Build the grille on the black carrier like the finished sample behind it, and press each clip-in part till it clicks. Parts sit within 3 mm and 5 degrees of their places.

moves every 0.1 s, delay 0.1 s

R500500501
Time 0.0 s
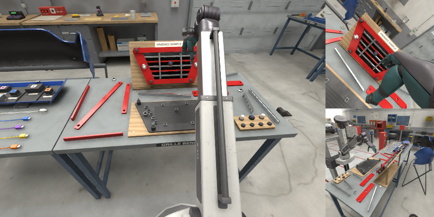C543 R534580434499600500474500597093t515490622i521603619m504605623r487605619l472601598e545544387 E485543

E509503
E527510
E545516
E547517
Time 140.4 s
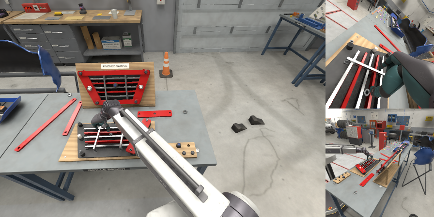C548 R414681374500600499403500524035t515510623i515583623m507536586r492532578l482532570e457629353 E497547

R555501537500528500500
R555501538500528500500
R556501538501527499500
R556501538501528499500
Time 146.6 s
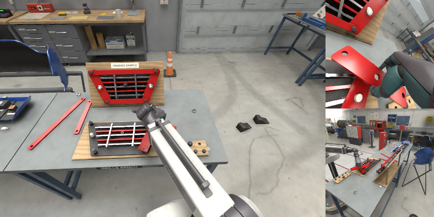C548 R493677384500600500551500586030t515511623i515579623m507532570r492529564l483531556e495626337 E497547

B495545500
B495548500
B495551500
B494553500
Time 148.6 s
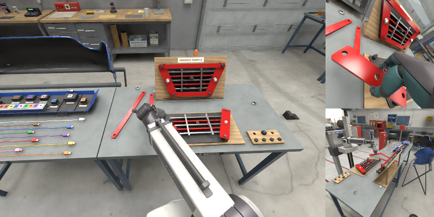C548 R493677385500600500551500586030t515511623i515579623m507532570r492529564l483531556e496626338 E497547

B494551500
B495549500
B495546500
B495543500
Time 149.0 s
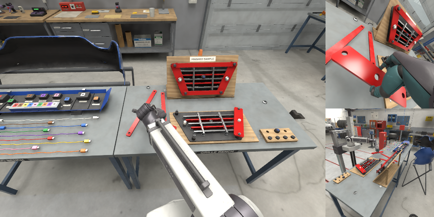C548 R494677385500600500551500586030t515511623i515579623m507532570r492529564l483531556e496626338 E497547

B496539500
B496536500
B496533500
B497529500
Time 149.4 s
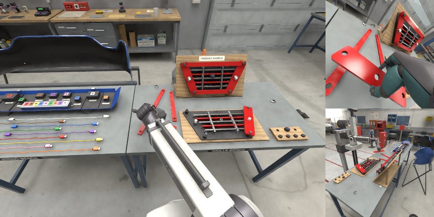C548 R494677385500600500551500586030t515511623i515579623m507532570r492529564l483531556e496626338 E497547

B498525500
B498521500
B498516500
B498513500
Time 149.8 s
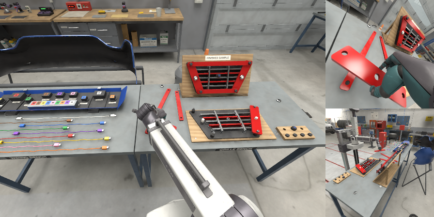C548 R494677385500600500551500586030t515511623i515579623m507532570r492529564l483531556e496626338 E497547

B499509500
hold
R501500501
hold
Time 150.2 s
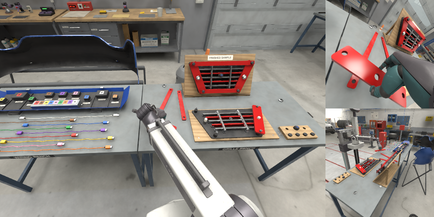C548 R494677385500600500551500586030t515511623i515579623m507532570r492529564l483531556e496626338 E497547

hold
hold
hold
hold
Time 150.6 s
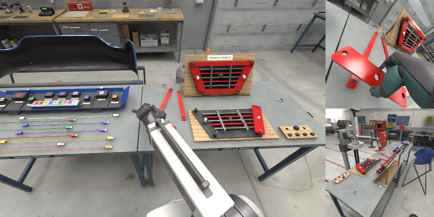C548 R493677384500600500551500586030t515511623i515579623m507532570r492529564l483531556e496626338 E497547

R515500503500503500500
R531500506500506500500
R544500511500509500500
R553500515500512500500
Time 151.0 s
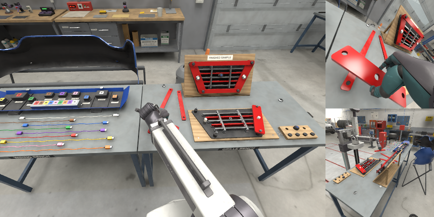C548 R500677386500600500554500584030t515511623i515579623m507532570r492529564l483531556e500626339 E497547

R558501514500513500500
R560501512500513500500
R561500510500513500500
R562500509500513499500
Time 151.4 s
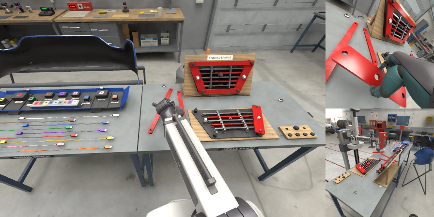C548 R523678391499600500569501573030t515511623i515579623m507532570r492529564l483531556e516626345 E497547

R562501508500512499500
R561501508500512499500
R560500508500513499500
R557500508501513499500
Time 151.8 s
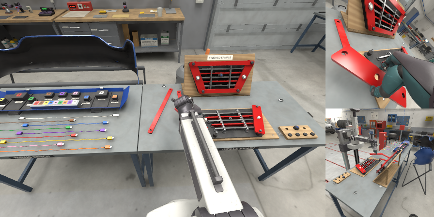C548 R550678395499600499581501558030t515511623i515579623m507532570r492529564l483531556e534626351 E497547

R550502507501511499500
R541504506500508499500
R526509505500505499500
R513514503500503499500
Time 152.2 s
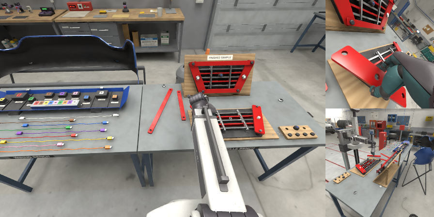C548 R572679398499600500590501545030t515511623i515579623m507532570r492529564l483531556e549627357 E497547

R505510502
hold
hold
R500500500
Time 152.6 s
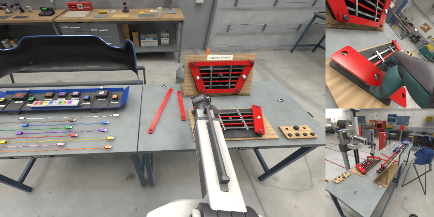C548 R575683398500600500591500542030t515511623i515579623m507532570r492529564l483531556e551631358 E497547

hold
hold
R500500501
hold
hold
R500500500
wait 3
R499501503500501502500
R499503505500501503500
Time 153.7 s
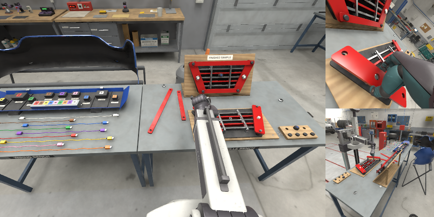C548 R575683398500600500591500542030t515511623i515579623m507532570r492529564l483531556e551631358 E497547

hold
hold
hold
hold
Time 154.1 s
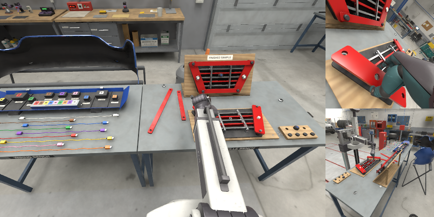C548 R574684399497600500591502541030t515511623i515579623m507532570r492529564l483531556e551631359 E497547

R500500501
hold
hold
hold
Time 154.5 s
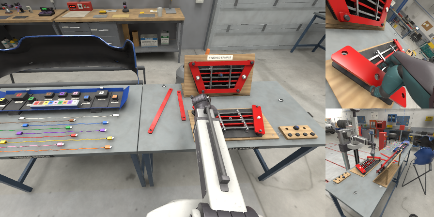C548 R574684399497600500591502541030t515511623i515579623m507532570r492529564l483531556e551631359 E497547

R501501501
R501503501
R501504501
R501503501
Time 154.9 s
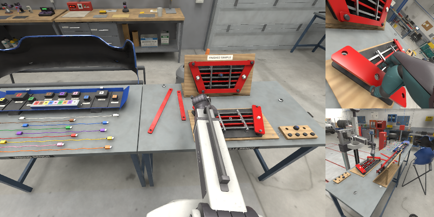C548 R574685399497600500591502541030t515511623i515579623m507532570r492529564l483531556e551631360 E497547

R501502501
R500502500
R499501500
R500501500
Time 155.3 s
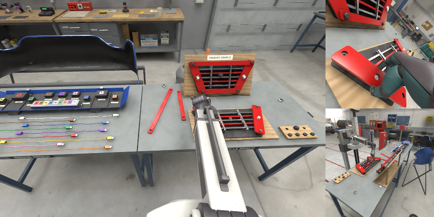C548 R575686399497600500591502541030t515511623i515579623m507532570r492529564l483531556e551632360 E497547

R501501501
hold
hold
hold
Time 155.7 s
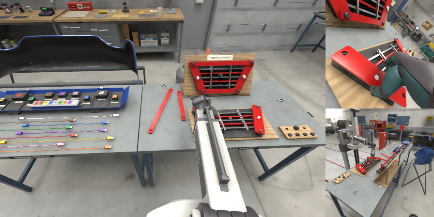C548 R575686399497600500591502541030t515511623i515579623m507532570r492529564l483531556e551633360 E497547

R500502501
R500504501
R501505500
R501505500
R500504501
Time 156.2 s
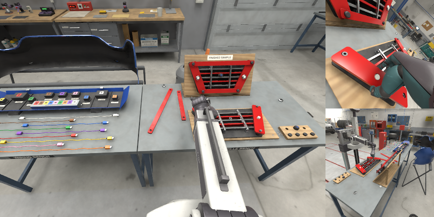C548 R575688399497600500591502541030t515511623i515579623m507532570r492529564l483531556e551634360 E497547

hold
hold
hold
R501501500
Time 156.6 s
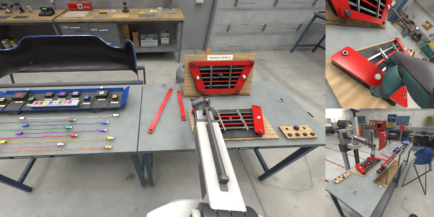C548 R574689399497600500591502541030t515511623i515579623m507532570r492529564l483531556e551635360 E497547

R501503500t500509499i501490500r500500499l500500501
R500504501t500503500i500497500l500500501
R500504501t500499500i500500499r499500500l501500500
Ri500501500r499500500l501500500
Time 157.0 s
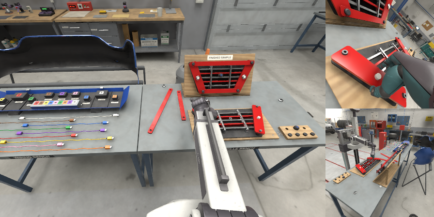C548 R575690399497600500591502541030t515511623i515579623m507532570r492529564l483531556e551636360 E497547

Rt500499500r500500499
Rt500499500i500501500r500500499
Rt500497500i500502500
Rt500494499i500507499m500500505r500500503l500500502
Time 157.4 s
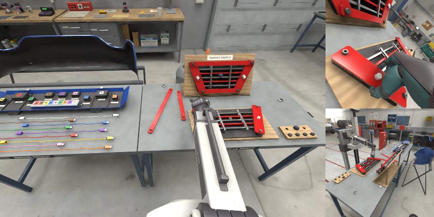C548 R575690399497600500591502541033t515509623i515581623m507532570r492529564l483531556e551636360 E497547

Ri500508499m500501511l500500509
Rt500498500m500502511r500501509l500500507
Rt500501500m499503509l500501509
R499493503500501500500m499503507r499501504l500501505
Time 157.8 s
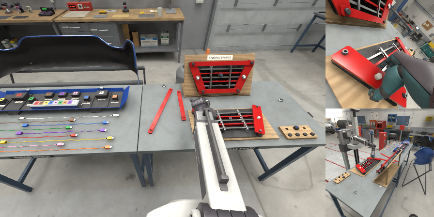C548 R575690399497600500591502541043t515503622i515589622m507534580r492529571l482531563e551636360 E497547

R496481507500502500500i500496501m500502505r499502505l500501506
R487479519500504500500t500504500i500488501m500501503
R475484535500507500500t500507500i500488501r500501503
R467490546500509500500t500510500l500501502
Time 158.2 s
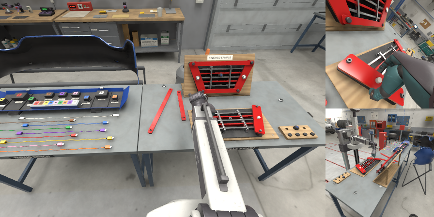C548 R570683405497600501593502537038t515506622i515582623m506536586r491531578l482532569e549631364 E497547

R465495548500510500500t500509500
R465501548500510500500t500507500
R465507548500510500500t500497500i500496500r500500499l501500500
R466513546500510500500t501502499i501491499m500499497r500499496l501500497
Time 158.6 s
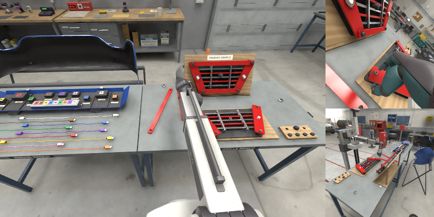C548 R555682426498600501597502522025t515517622i515577623m506536586r491532579l482532571e534629388 E497547

R468518544500510499500t500499500i500501500m500500501r500500499l501500500
R472519539500508499500t500503500m500500501l500500501
R477518532500506499500t500501500i500501500r500500501
R484518522499505500500t500502500i500502500
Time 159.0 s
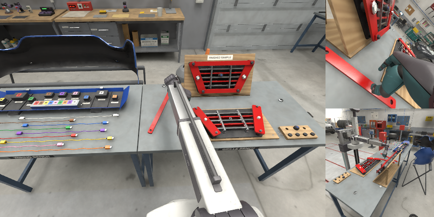C548 R541689444500600500600500509024t515517622i515576623m506536587r491532578l482532570e520636411 E497547

R493518511
R498513504
R500505501
hold
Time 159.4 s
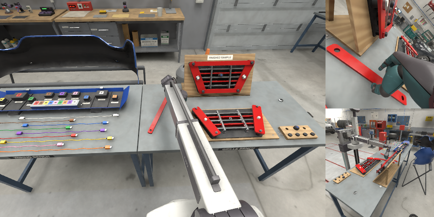C548 R538696448500600499600500505023t515518622i515577623m506536587r492531578l482532570e515642419 E497547

hold
hold
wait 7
R502507500
R502513500t500501500i500498500
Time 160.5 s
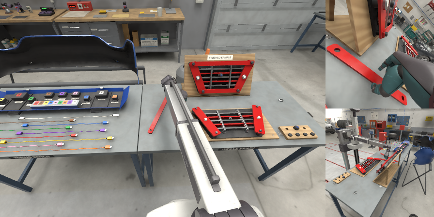C548 R538696448500600500600500505023t515518622i515577623m506536587r492531578l482532570e515642419 E497547

R502514500501501500500t500505500i500495500
R502511499
R501506499t500504500i500495500
R501502500t500504500i500495500
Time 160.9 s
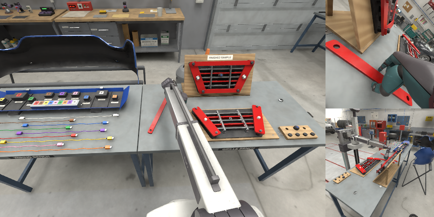C548 R538701448500600500600500504018t515522622i515573623m506536587r492531578l482532570e516647419 E497547

Ri500495500
Rt500504500i500494499
Rt500505500i500499500
Rt500504499i500496500
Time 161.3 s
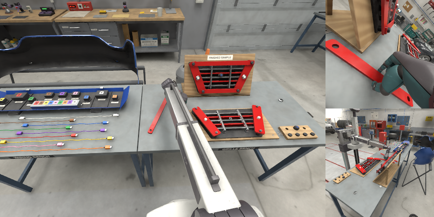C548 R538702448500600501600500504014t515523622i515568623m506536587r492531578l482532570e516647419 E497547

Rt501509498i501491499m500499497r500499497l501500498
Rt501513496i502485497m500498496r500499496l502499496
Ri502487498m500498496r500499496
Rt501514496i502487497m500498496r500499496l502499496
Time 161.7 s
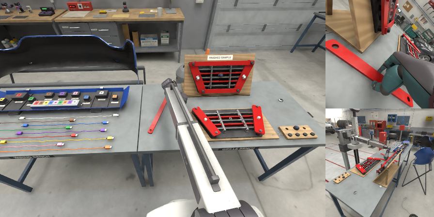C548 R538702448499600501600500504012t515524622i515566623m506535584r492531576l482532568e516647419 E497547

R501498501m500498496r500499496l501499496
R501485501m500499496r500499496l501499496
R501468500m501499496r500499496l501500496
R501450499500499499500m501499496r500499496
